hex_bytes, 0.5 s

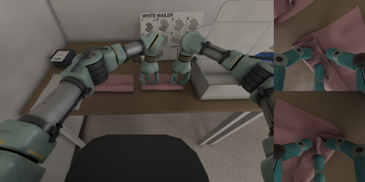R 225 494 484, -1 100 -1, 0 -1 -100, 26, tips 0 -23 146, 19 11 146, -16 9 145. L 64 494 485, -1 100 0, -4 0 100, 27, tips 0 21 146, 18 -11 146, -18 -11 146. Base. Head 0 50. Camera 537, 0 77 64, 100 0 0

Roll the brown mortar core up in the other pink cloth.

8057EE76A800800800C3D8008127F28008008007F28027FF800810761800800800C888007EF8017EC8137FA81580C7FC800800800800800
